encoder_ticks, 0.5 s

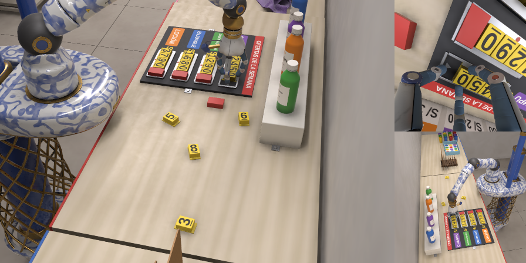R joints -32 58 7 73 -8 50 -48, 521 333 38, -1 -1 -100, 3 100 -1, 47, tips 0 -38 147, 25 11 149, -26 11 150. Torso joints 583. Base. Camera 690 -927 945, -16 71 -68, 98 22 0
1688,2704,2130,2882,1955,2620,1505,47,0,-38,147,25,11,149,-26,11,150,583,0,0,2048

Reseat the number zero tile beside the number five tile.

1686,2707,2131,2877,1955,2622,1507,32,0,-38,147,14,10,146,-15,10,147,583,0,0,2048
